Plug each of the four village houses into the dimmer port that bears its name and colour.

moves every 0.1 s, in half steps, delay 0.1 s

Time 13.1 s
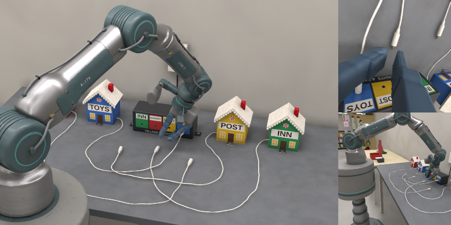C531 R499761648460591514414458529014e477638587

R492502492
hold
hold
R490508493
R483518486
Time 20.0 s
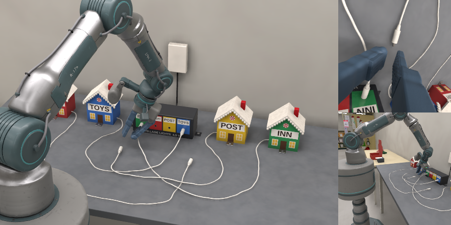C531 R467760649458591507411458515014e461629593

R490508486
hold
hold
R498498499
hold
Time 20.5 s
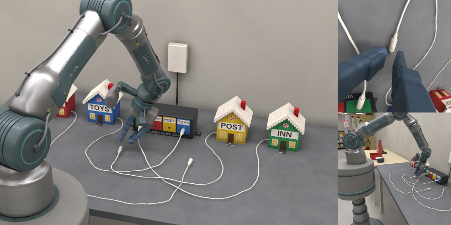C531 R466762647458591506411458514014e461628593

hold
R494508491
R487518483
R480528478500498500500
R478532479
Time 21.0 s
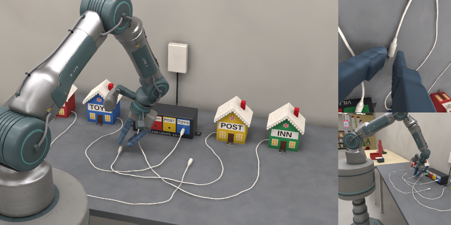C531 R464765645458591506411458514014e461629593

R479530482
R485524489
R490520494
R493518497
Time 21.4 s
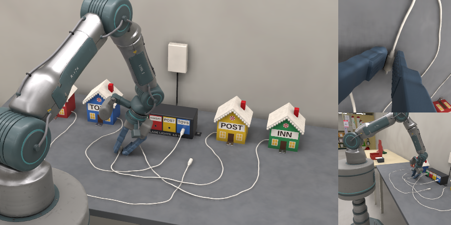C531 R461771642458591506410458514014e461632595

R493518497
hold
hold
hold
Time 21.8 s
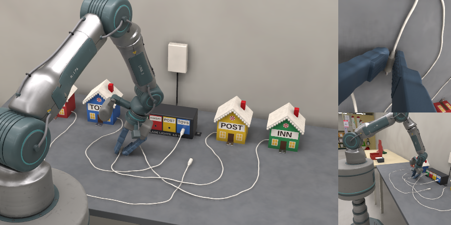C531 R462772642460591506410459514011e461632595

R489514498499500504489
hold
hold
hold
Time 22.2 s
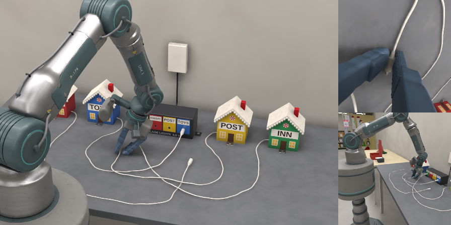C531 R461772642459591506410459514009e461632595

hold
R496500499
R504482501
R528464506
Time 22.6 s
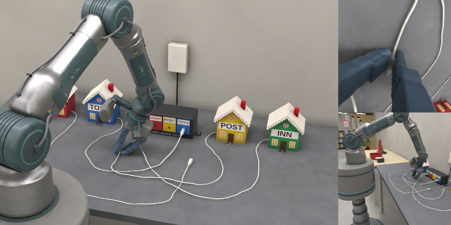C531 R462771642458591506411457514008e462632595

R558452511502504500500
R581462512502506500500
R594478514500508500500
R600490517500508500500
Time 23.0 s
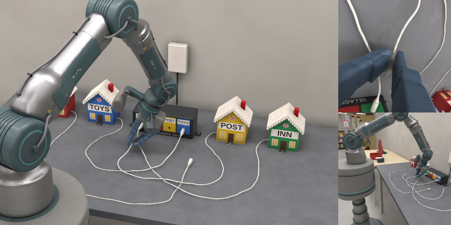C531 R474764644458591507411458516008e465631592

R600496522499510498500
R588498530499508498500
R574500542
R550500545502504499500
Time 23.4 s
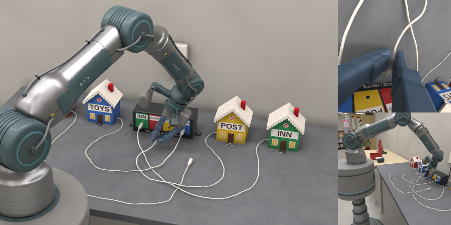C531 R494764650458590509412457522008e474640590

R526500540
R506498525
hold
hold
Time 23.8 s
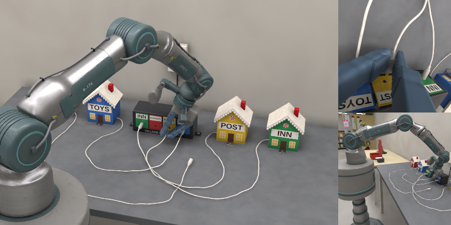C531 R500764657459590510412457522008e477648592

hold
R501498508
R501498516
R500498519
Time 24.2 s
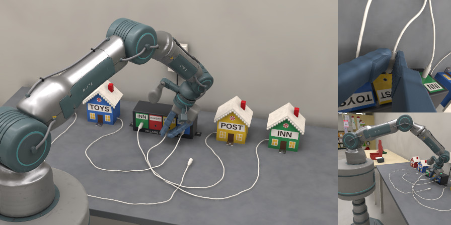C531 R501764658459590510412457523008e477649592

R501498515
R503496514
R502498512
R499498511
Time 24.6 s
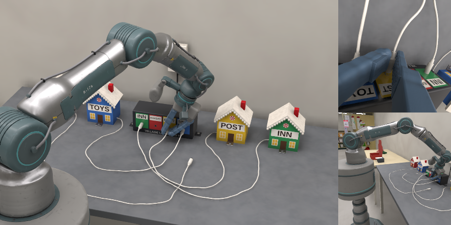C531 R501764661458590510412457523008e477653594

hold
R501496508
hold
hold
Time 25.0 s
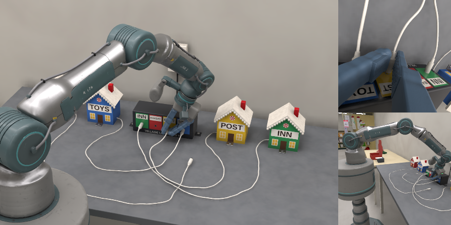C531 R501764661458590509413457523008e477654594

R503496516
R503496522
R503496522
R502496512
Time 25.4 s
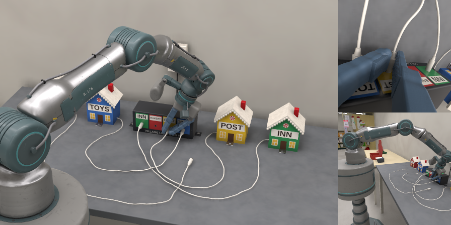C531 R501764663458590509413457523008e477656595

R499496504503502497500
R496496495
R495496493
hold
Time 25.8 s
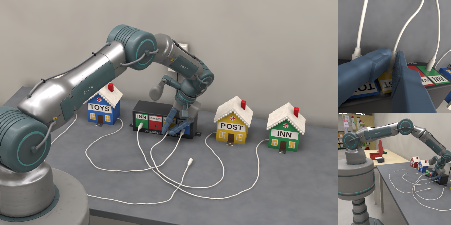C531 R501764663459591510412458523007e477653594

hold
R495496493500500500510
R495496493500500500507
hold
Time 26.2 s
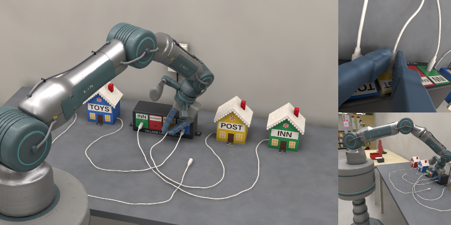C531 R501764663459591510412458523012e477653594

hold
R499496498
R504482499
R507466491
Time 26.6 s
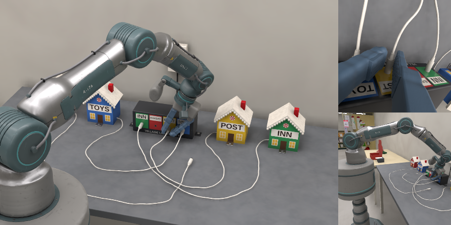C531 R501764662459591510412458523014e477653594

R514462467
R522470443500502500500
R540482428500504500500
R558490424500506500500
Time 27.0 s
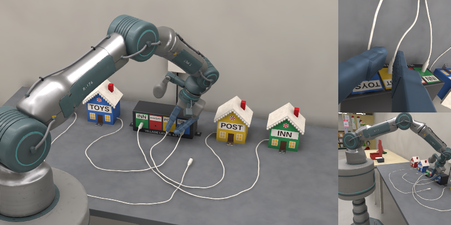C531 R507757652459591511413458524014e480644588

R568500426500506500500
R568506427500504500500
R561510431498504501500
R549512435497504499500
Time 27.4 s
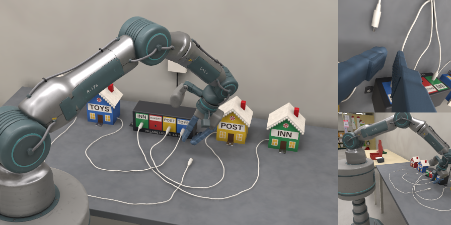C531 R520758639459590513414457527014e486644581

R524516449
R502516464
R493510483500500500500
hold
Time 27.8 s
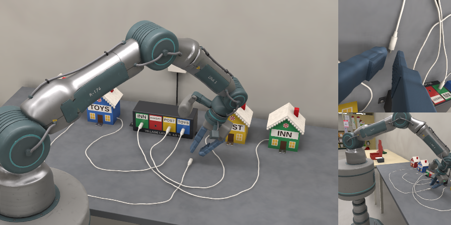C531 R525762629460591513414458529014e491645576

R497498499
hold
R497498497
R490506491
R485516485
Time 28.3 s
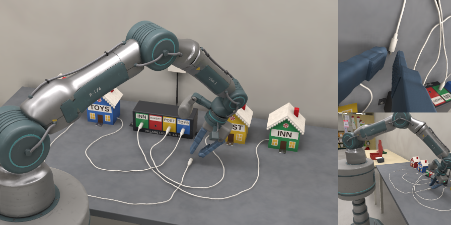C531 R525762629459591513414457529014e491645576

R479526481500498500500
R477530482
R477530486
R482524492
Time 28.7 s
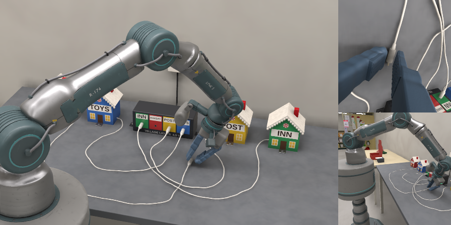C531 R521768626459590512414457528014e491645576

R488520496
R493518499
R493516499500498500500
R491516499
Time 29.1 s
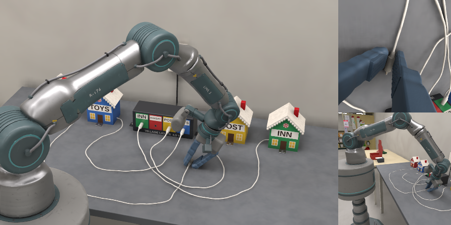C531 R520771625460591513414458528012e491646576

hold
hold
R489514500500500504488
hold
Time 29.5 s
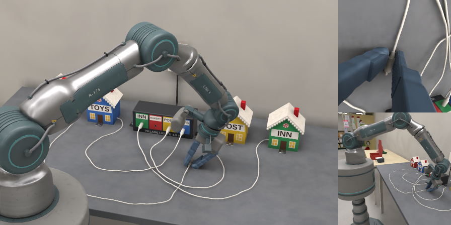C531 R520771625461591512413459528012e491646576

hold
hold
hold
hold
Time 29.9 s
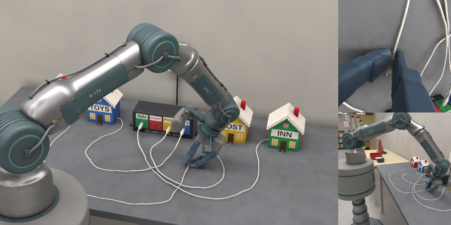C531 R520772625460591513414458528008e491646576

R490502502
R487486505
R474466515
R463444526500498500500
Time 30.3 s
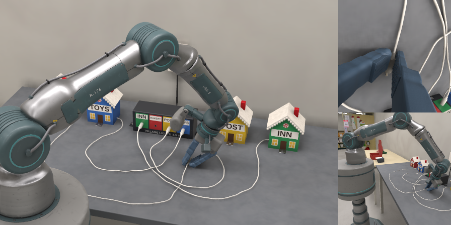C531 R517769627459591512414458528008e489644577

R447442539
R434456551500496500500
R426472556500496500500
R421480557500496500500
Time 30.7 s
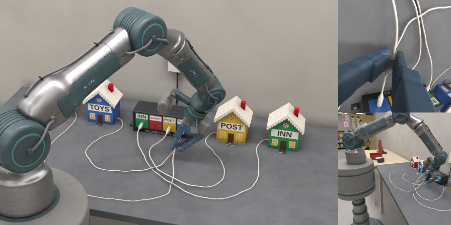C531 R507761635460591511413458526008e483637580

R422486560500496500500
R426492564502496499500
R439504567503496501500
R458516566
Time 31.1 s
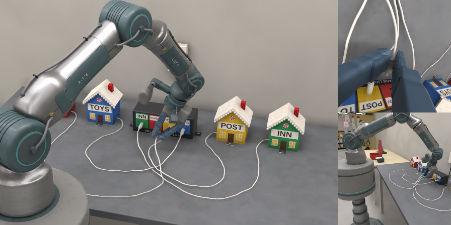C531 R490760650459591510412458523008e472636590

R478522559
R494522542500500500500
R502514525
hold
